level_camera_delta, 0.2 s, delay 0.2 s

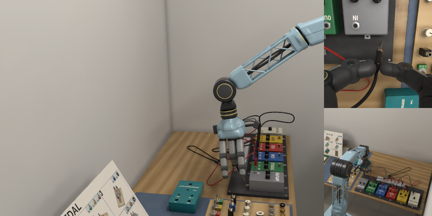R 244 615 1393, 14 98 -11, -30 -6 -95, 4, tips 0 -15 159, 30 95 176, 0 12 161, -30 95 176. Base. Camera 722, -1 27 96, 100 5 0

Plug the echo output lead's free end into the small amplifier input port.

R523440512514517525496t500513491i500500499m500479487r500501500 B500500500
